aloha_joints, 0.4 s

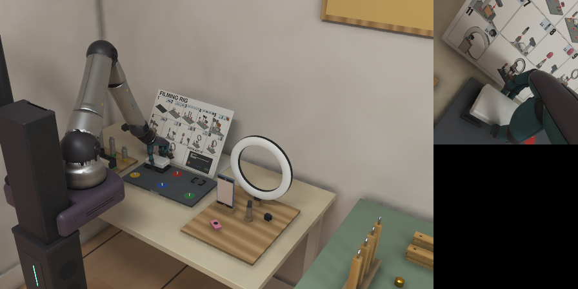R joints -31 55 -13 105 15 -16 7, 566 160 796, 4 -2 -100, 100 7 4, 50, tips 15 12 124, 23 77 126, 6 77 126, -10 43 55, -22 42 51. Torso joints 704. Base. Camera -679 -1016 1781, 72 50 -47, 58 -81 2
[-0.540, 0.955, -0.233, 1.833, 0.256, -0.277, 0.122, 0.52, 0.015, 0.012, 0.124, 0.023, 0.077, 0.126, 0.006, 0.077, 0.126, -0.010, 0.043, 0.055, -0.022, 0.042, 0.051, 0.704, 0.000, 0.000, 0.000]

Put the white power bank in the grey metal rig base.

[-0.642, 1.011, -0.305, 1.867, 0.341, -0.412, 0.121, 0.37, 0.017, 0.034, 0.121, 0.023, 0.067, 0.124, 0.006, 0.066, 0.123, -0.010, 0.043, 0.055, -0.021, 0.042, 0.051, 0.704, 0.000, 0.000, 0.000]
